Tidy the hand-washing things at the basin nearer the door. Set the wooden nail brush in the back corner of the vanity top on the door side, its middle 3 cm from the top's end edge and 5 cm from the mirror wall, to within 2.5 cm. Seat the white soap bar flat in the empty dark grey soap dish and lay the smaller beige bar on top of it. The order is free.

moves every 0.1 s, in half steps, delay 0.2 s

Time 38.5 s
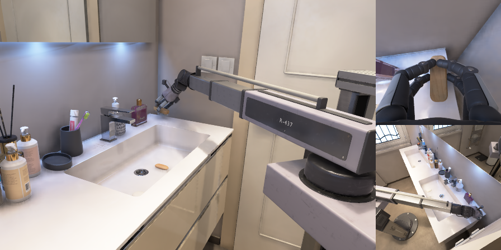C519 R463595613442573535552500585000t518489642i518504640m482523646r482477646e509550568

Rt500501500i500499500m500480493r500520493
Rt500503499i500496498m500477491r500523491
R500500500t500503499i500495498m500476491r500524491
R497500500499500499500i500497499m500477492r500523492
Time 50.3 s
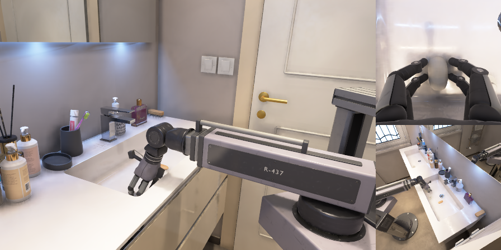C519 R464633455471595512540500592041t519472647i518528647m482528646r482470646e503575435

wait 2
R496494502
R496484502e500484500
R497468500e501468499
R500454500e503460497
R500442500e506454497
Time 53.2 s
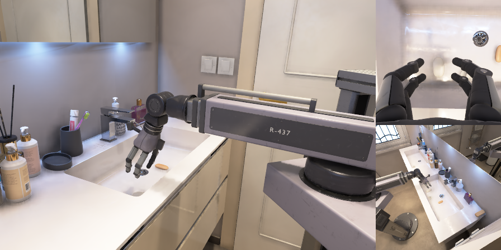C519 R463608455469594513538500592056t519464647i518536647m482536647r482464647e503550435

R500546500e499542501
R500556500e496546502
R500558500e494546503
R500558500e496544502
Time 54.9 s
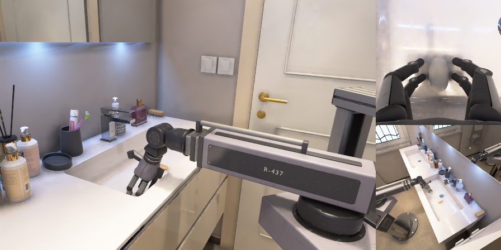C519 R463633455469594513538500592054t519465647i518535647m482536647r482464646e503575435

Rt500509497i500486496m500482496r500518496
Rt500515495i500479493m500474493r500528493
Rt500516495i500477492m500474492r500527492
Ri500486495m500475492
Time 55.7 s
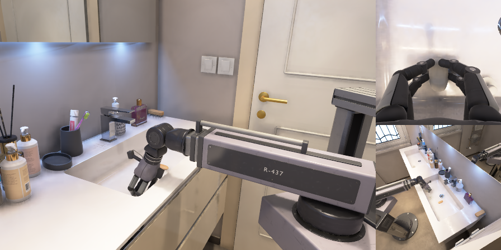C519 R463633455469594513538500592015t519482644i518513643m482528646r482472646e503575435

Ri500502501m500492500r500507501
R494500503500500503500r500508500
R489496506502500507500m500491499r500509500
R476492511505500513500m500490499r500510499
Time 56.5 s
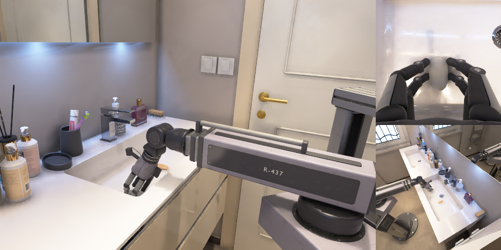C519 R457631457461591516538500592032t519476646i518524647m482528648r482472648e503575435

R470482516505500515500m500486496
R482488508503500508500r500514496
R493494502502500504500m500485496r500515496
Rm500485495r500515495
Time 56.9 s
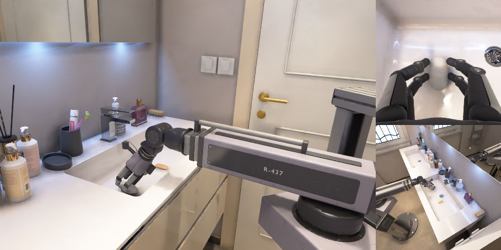C519 R449627461449584521538500592032t519476646i518524647m482527648r482472648e502575436

Rm500484495r500516495
Rr500517495
Rm500483495r500517495
R500496500r500518494
R500484500m500482494e500486500
R500468500r500519494e500468500
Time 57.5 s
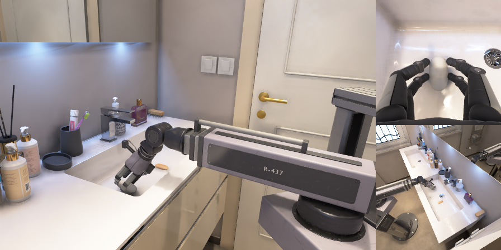C519 R449626461449583521538500592032t519476646i518524647m482527647r482473648e502575436

R500452500m500481493r500519493e504458498
R500442500m500480493r500520493e507454495
R500442500e507456495
R500446500m500479493r500521493e504456498
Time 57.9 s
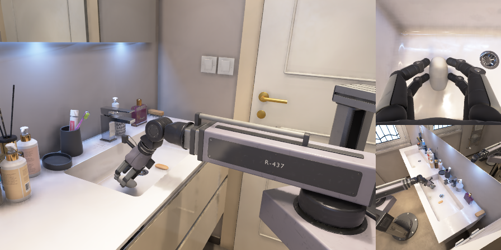C519 R449620461448583521538500592032t519476646i518524647m482527647r482473647e503569436

R500448500e501454499
R500448500m500478493r500522493e501456499
R500452500e500456500
R500462500m500477492r500523492e494458503
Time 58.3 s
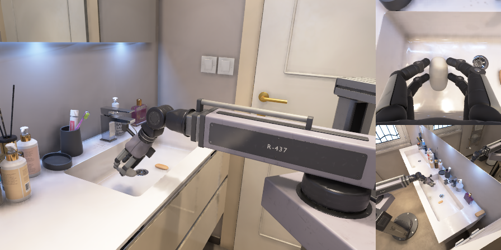C519 R449609461447582522538500592032t519476646i518524647m482527647r482473647e503559436

R500480500r500524492
Rm500476492
Rm500475492
Rr500525491
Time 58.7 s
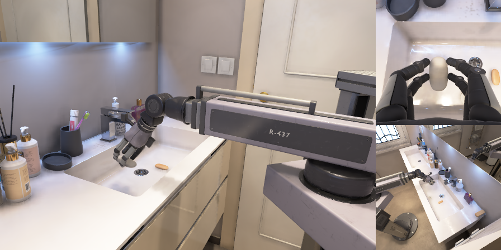C519 R449602461449583521538500592032t519476646i518524647m482527647r482473647e502551436

Rm500474491r500526491
R497498500
R480496501503500503500r500527491
R456492501503500506500m500473491r500527490
R426488501503500511500r500528490
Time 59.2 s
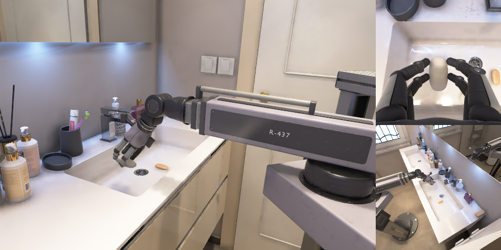C519 R448602461448583521538500592032t519476646i518524647m482527647r482473647e502551436

R405482500505500513500m500472490
R394482498506500514500
R391480498506502514500m500471490r500529489
R391482495505502513500
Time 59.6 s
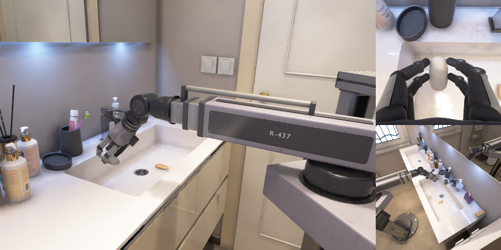C519 R432599462443578524538500592032t519476646i518524647m482527647r482473647e492551436

R393484492502500510500m500470489r500530489
R400488488502500507500
R413492486r500531488
R436496485502500504500m500469488
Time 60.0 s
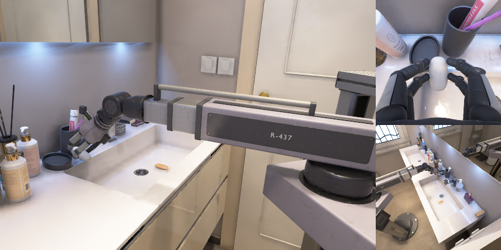C519 R408596461437573527539500592032t519476646i518524647m482526647r482473647e473551435

R454498488
R473500491500500500500m500468488r500532488
R486498495r500532487
Rm500468487r500533487
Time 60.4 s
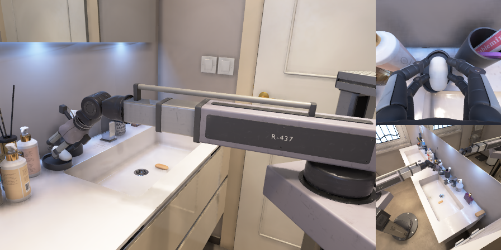C519 R395595458435571528539500592032t519476646i518524647m482526647r482474647e459551433

Rm500467487
hold
Rm500467486r500534486
R500502500m500466486
R497508500498500496500
R493518502495500490500r500535486
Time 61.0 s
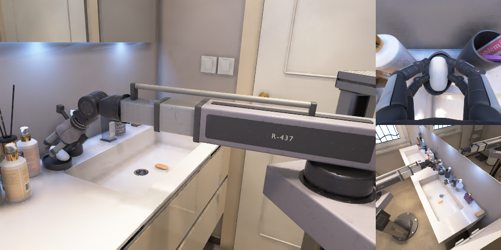C519 R394595457436571528539500592032t519476646i518524647m482526647r482474647e457551432

R490522502495500487500m500465485
R493518502495500487500r500535485
R493514502495500487500r500536485
R494512503495500490500m500464485
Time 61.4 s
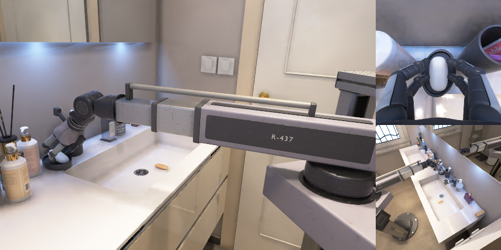C519 R393598458441576526539500592032t519476646i518524647m482526647r482474647e454551434

R496508502497500494500m500464484r500536484
Rm500463484r500537484
hold
R501502499500500500500m500463483
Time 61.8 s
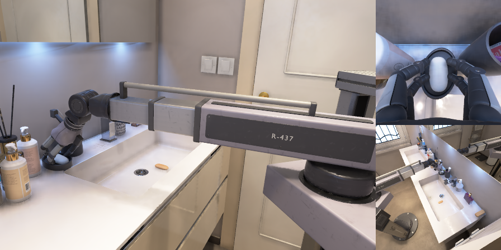C519 R392600458445580523539500592032t519476646i518524647m482526647r482474647e449551435

Rm500480494r500520494
Rm500507500r500493500
hold
Rm500507500
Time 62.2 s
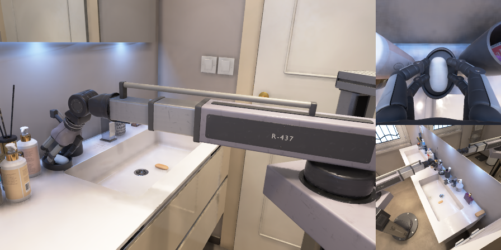C519 R392600458446581523539500592032t519476646i518524647m482527647r482473647e449551436

Rm500508501r500492500
Rm500509501r500490501
hold
hold
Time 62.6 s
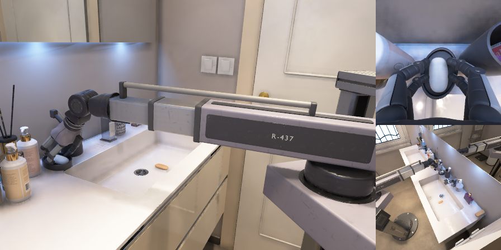C519 R392600458446581523539500592032t519476646i518524647m482528646r482472646e449551435

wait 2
R504492498505500507500m500501501r500499501
R510482498506500514500m500501500r500499500
R531474504507500519500t500499500i500501500
R556474516508500518500t500494500i500507500m500503500r500497500
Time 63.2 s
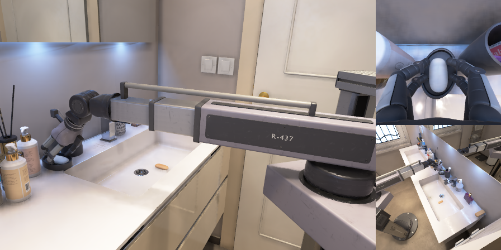C519 R392599458444579525539499592032t519476646i518524647m482530647r482470647e450551435

R581484527506500511500t500493500m500503500
R595494535502502504500m500501500r500498500
R603500545r500501500
R602502552500504500500
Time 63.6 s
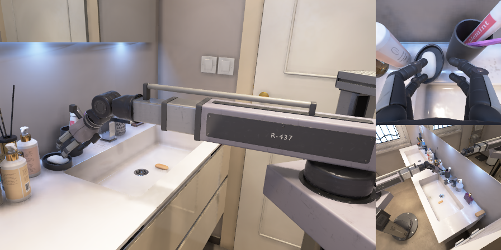C519 R405595462436572528540500592043t519470646i518530647m482531647r482468647e466551435

R595502559
R594502563500504500500
R590504565499504499500
R587504565500504497500
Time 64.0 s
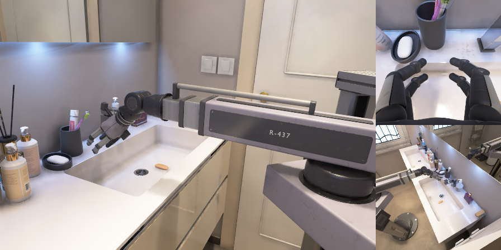C519 R427595474436572529542500591046t519469646i518531647m482531647r482469647e486551442

R587504571501504499500
R586502572501504499500
R586502572500504497500
R586500572
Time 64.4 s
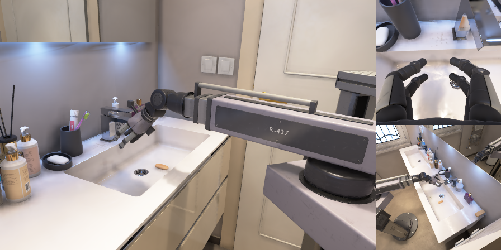C519 R446596488438572530544500590046t519469646i518531647m482531647r482469647e502551453

R586502572500504500500
R584502571500504500500
R575502563500504497500
R558500550
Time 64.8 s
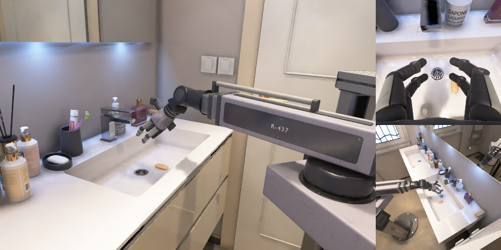C519 R465596503439572531546500589046t519469646i518531647m482531647r482469647e517551464

R533502530
R516502515
hold
hold
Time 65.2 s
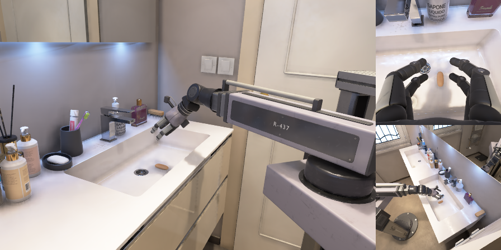C519 R476596512440573532547500588046t519469646i518531647m482531647r482469647e527551472

hold
R500504500
R500514500e500514500
R500528500e500530500
R500542500e497538500
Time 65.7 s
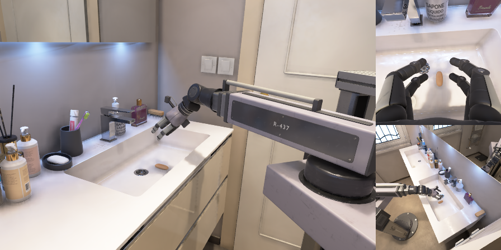C519 R476596513440573532547500588046t519469646i518531647m482531647r482469647e527551473

R500554500e496544502
R500560500e493546505
R500554500e496544502
R500550500e499544501
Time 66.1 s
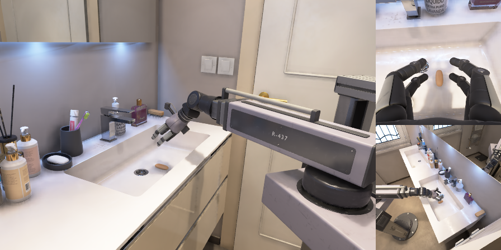C519 R476604513441574532547500588046t519469646i518531647m482531647r482469647e527559473

R500550500e500544500
R500552500e499544501
R500552500e499544501
R500552500e499544501
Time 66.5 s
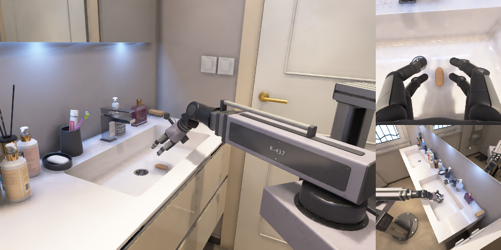C519 R476615513441574532547500588046t519469646i518531647m482531647r482469647e527569473

R500546500e501544499
R500534500e506540497
R500518500e504522498
hold
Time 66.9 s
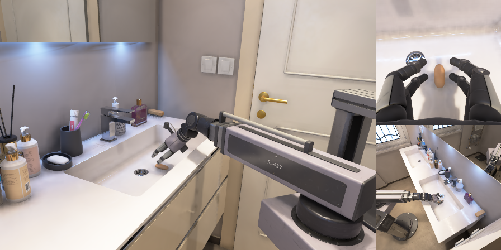C519 R476624513441574532547500588046t519469646i518531647m482531647r482469647e527579473

hold
hold
hold
R500504500499500499500
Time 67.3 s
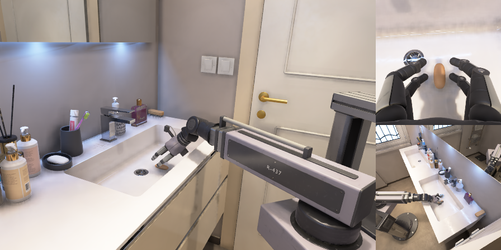C519 R476627513440573532547500588046t519469646i518531647m482531647r482469647e527582473

R500506500498500496500
hold
hold
hold
R499506501497500494500
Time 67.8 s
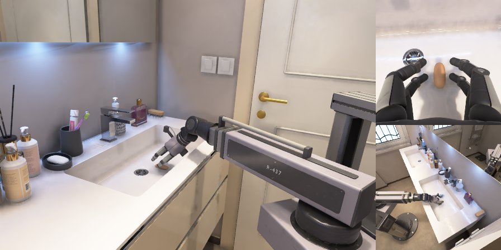C519 R476627513441574532547500588046t519469646i518531647m482531647r482469647e527582473

R496514504495500490500
R495518506494500489500
R496518504492500488500
R497516503494500489500
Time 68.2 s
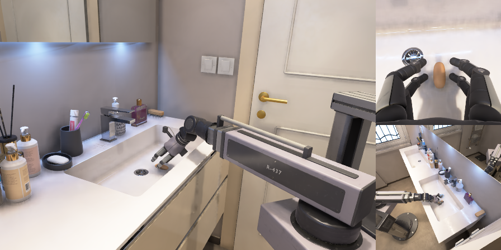C519 R475629513444577530547500588046t519469646i518531647m482531647r482469647e525581474

R497512503495500490500
hold
hold
Rt500502500i500497499m500498500r500502500
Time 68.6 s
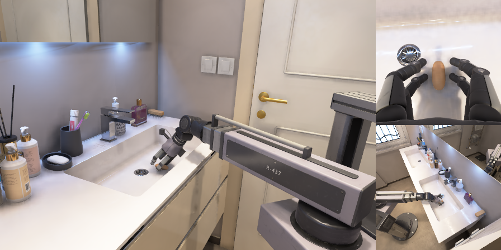C519 R475632514450582527547500588046t519469646i518531647m482531646r482469646e521582477

Rt500508500i500491499m500492500r500508500
Rt500512500i500488500m500489501r500511501
Rt500511500i500489500
Rt500505500i500496500m500488500r500512500
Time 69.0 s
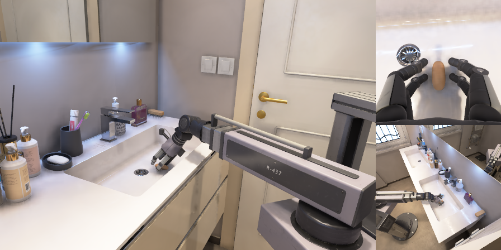C519 R475632514450583527547500588036t519474647i518526646m482531646r482469646e520582478

Rt500503500i500497500m500486499r500513499
Rt500504499i500494499m500491498r500509498
Rt500509496i500486495m500482495r500518495
Rt500515494i500478491m500472491r500527492
Rt500513494i500481490m500471490r500527491
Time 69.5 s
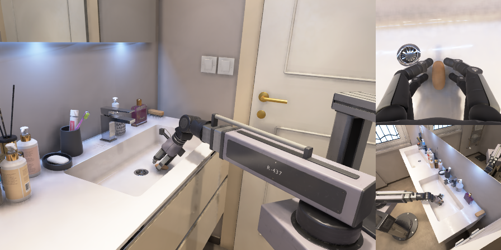C519 R475632514450583527547500588018t519483646i518517646m482531647r482469647e521582478

R497500497t500509497i500487494m500476493r500519494
Rt500502500i500497499m500485497r500509498
Rt500495503i500507504m500495501r500499502
Rt500489503i500513505m500493502r500501503
Rt500491503m500492502
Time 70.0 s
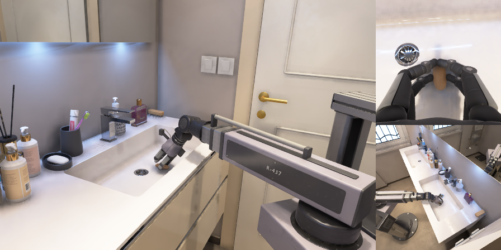C519 R475633514451583527547499588000t519493643i518504642m482523645r482482644e520582478

R497496497500500506500m500491502
R499490499502500510500m500490501r500502502
R499482499505500515500i500501500m500489500
R499476499508500518500m500488498
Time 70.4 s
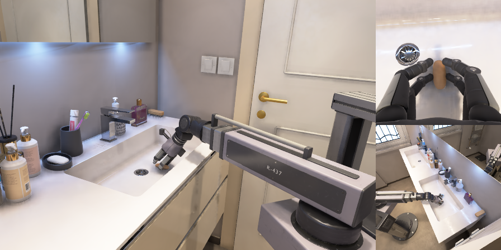C519 R476632514450582527547499588018t519483647i518516646m482523647r482481646e521582477

R503476497508500515500r500507499
R504482498506500511500m500490497r500509498
R503490500503500506500m500490496r500510497
R500496500r500511496
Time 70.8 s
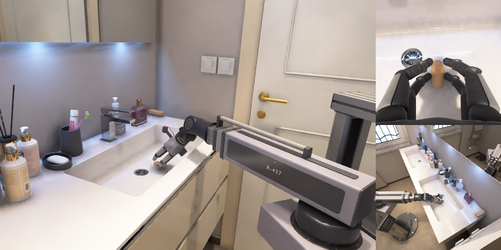C519 R475628514442575531547500588019t519482647i518517647m482519649r482477649e526582474

Rr500512495
Rm500490496r500513495
Rm500489495r500514495
Rr500514495
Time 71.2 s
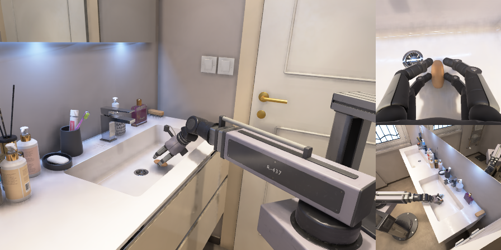C519 R476627514440573532547500588019t519482647i518517647m482519648r482478649e527582473

R500496500m500488495r500515495
R500486500m500487495r500515495e500486500
R500472500r500516494e500472500
R500458500m500486494e501462499
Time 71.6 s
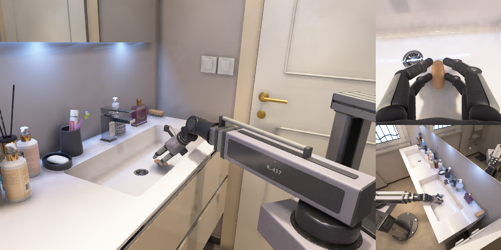C519 R475626514440573532547500588019t519482647i518517647m482520647r482479648e527581473

R500446500r500517494e504454498
R500438500m500485494r500517494e507454495
R500446500m500484494e504456498
R500448500r500518493e501456499
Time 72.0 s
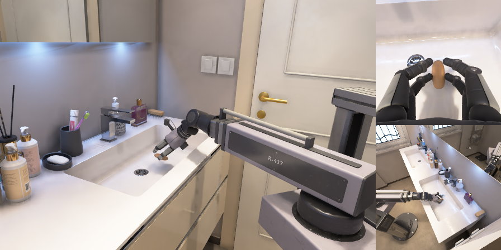C519 R475618514440573532547500588019t519482647i518517647m482520647r482480647e527574473

R500448500m500483494r500519493e501456499
R500448500e501456499
R500448500m500482494r500520493e501456499
R500448500m500481494e501456499
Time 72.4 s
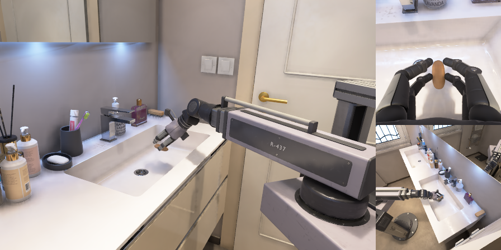C519 R475608514439572533547500588019t519482647i518517647m482520647r482480647e528564473

R500446500e501454499
R500450500m500480493r500520492e500456500
R500458500m500479493r500521492e496454502
R500472500m500479492e494468503
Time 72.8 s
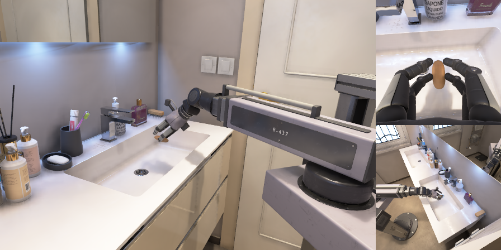C519 R475598514439572533547500588019t519482647i518517647m482521647r482481647e528554473

Rm500478492r500522492
hold
Rm500477491r500522491
Rr500523491
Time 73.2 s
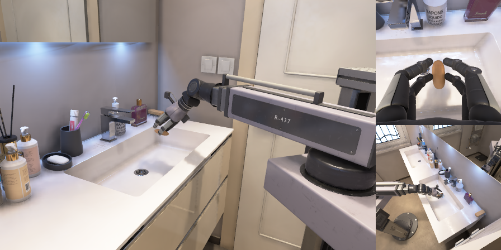C519 R475592514440574532547500588019t519482647i518517647m482520647r482481647e527547474

Rm500476491
R496500496
R484500482m500475490r500524490
R466500466
R447498449501498501500m500474490r500525490
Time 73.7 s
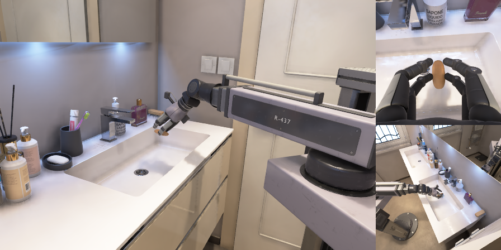C519 R475592513440573532547500588019t519482647i518517647m482520647r482481647e527547473

R430498434m500474489
R424500429r500526489
R423500430499496501500m500473489
R420498430m500473488
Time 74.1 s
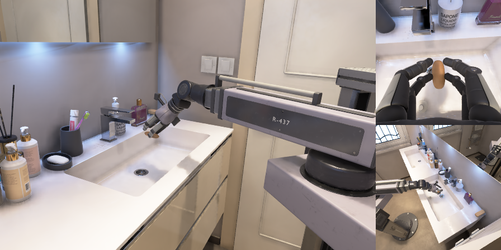C519 R464592503440573532547499588019t519482647i518517647m482520647r482480647e518547465

R417498433500496503500m500472488r500527488
R416498435501496501500
R413498435501496501500
R412498439500496503500m500471487r500528487
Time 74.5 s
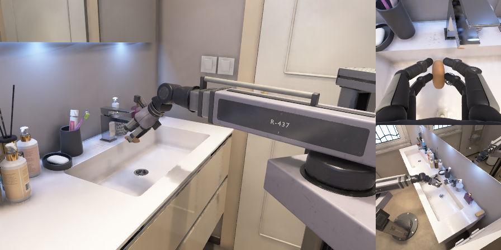C519 R447592488439573531545500589019t519482647i518517647m482520647r482481647e505547454

R411498441
R411500443499496501500
R410500445m500470486r500529487
R407498448501496501500
